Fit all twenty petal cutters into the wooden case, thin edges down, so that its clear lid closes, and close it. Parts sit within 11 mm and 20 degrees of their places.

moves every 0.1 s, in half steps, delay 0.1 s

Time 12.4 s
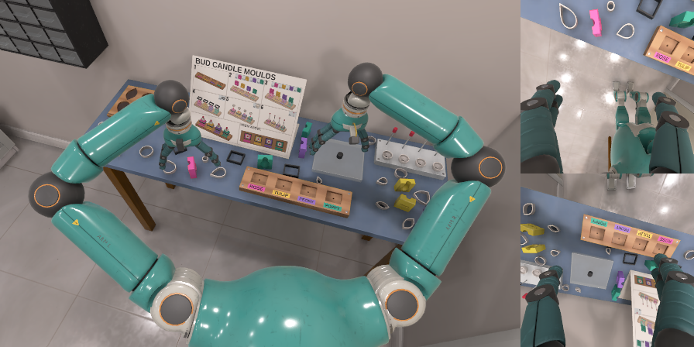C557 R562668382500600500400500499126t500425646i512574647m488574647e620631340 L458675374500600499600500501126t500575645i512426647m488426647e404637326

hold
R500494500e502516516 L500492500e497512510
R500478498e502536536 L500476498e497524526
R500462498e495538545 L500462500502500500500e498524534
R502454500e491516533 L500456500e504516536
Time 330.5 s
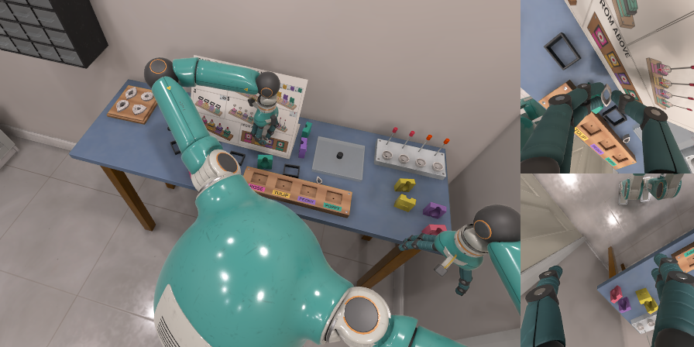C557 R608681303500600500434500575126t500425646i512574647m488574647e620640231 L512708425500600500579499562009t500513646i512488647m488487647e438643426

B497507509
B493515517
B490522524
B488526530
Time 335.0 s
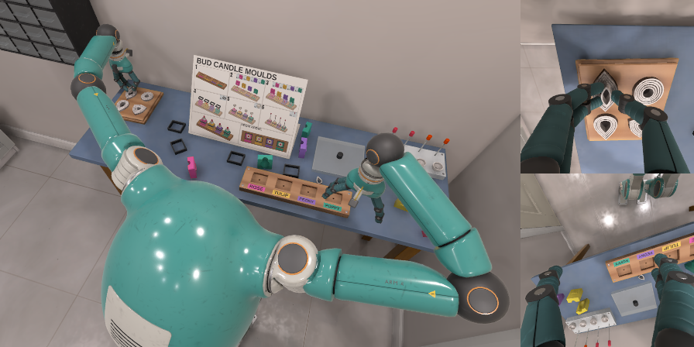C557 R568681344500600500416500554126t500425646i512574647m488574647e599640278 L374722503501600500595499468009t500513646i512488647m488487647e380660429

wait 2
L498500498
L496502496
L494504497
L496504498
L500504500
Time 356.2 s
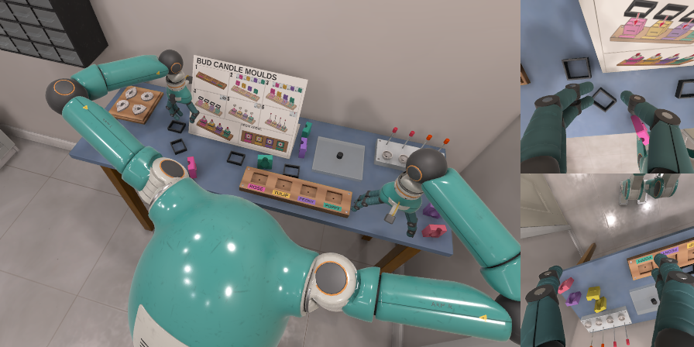C557 R586681334500600500416500554126t500425646i512574647m488574647e617640269 L443708446500600500590500457038t500528646i512473647m488473647e385640400

L623500445498484498500
L623500449498476498500e575554585
L626500451500468498500e595544582
L628500456500462500500e611536577
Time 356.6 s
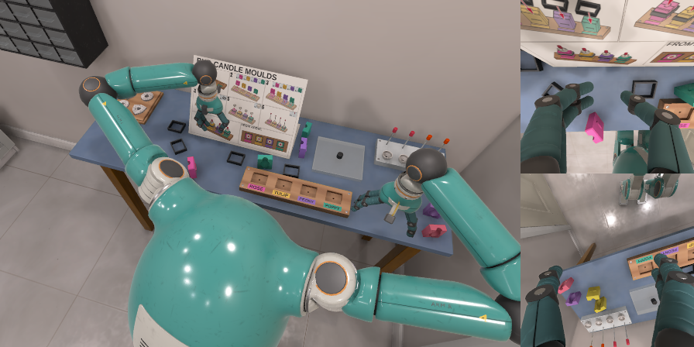C557 R586681334500600500416500554126t500425646i512574647m488574647e617640269 L470708434500600499594499467038t500528646i512473647m488473647e397651417

L631500462500460500500e628532571
L631500468500460498500
L634500472500458498500
L634500476500458498500
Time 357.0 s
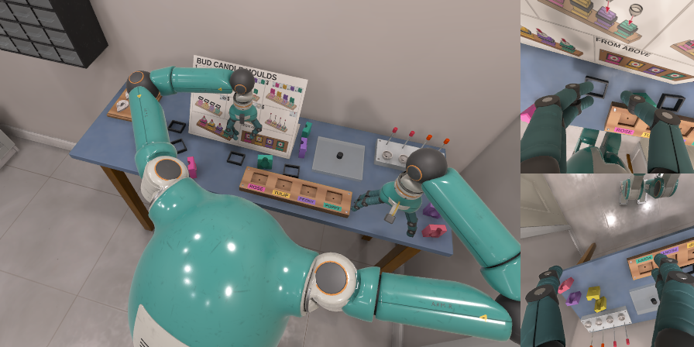C557 R586681334500600500416500554126t500425646i512574647m488574647e617640269 L498708426500600500600500494038t500528646i512473647m488473647e423658431

L635500480500460500500
L635500482500460498500
L637500484500460498500
L635500488500460498500
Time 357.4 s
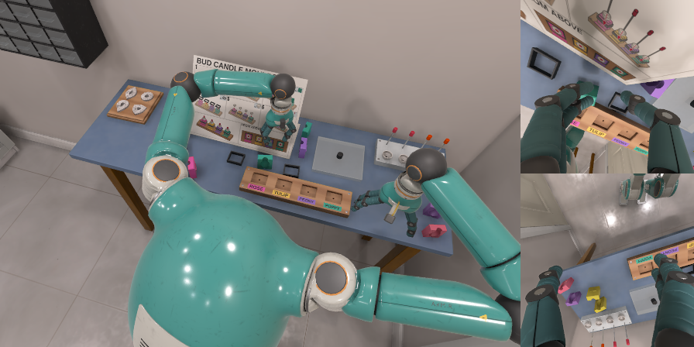C557 R586681334500600499416500554126t500425646i512574647m488574647e617640269 L527708421500600500597500524038t500528646i512473647m488473647e454662434

L636498490500460498500
L634500492500462498500
L632502494502464498500
L622508495502470498500
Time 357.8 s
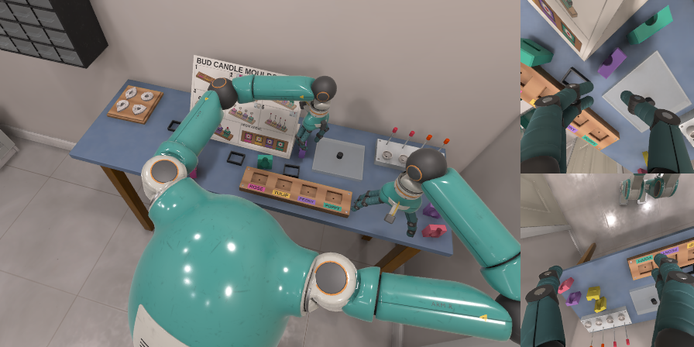C557 R586681334500600500416500554126t500425646i512574647m488574647e617640269 L555708419500600499586500551038t500528646i512473647m488473647e482661426

L608512497502478498500
L587524501500486498500
L561538502500492498500
L536544502
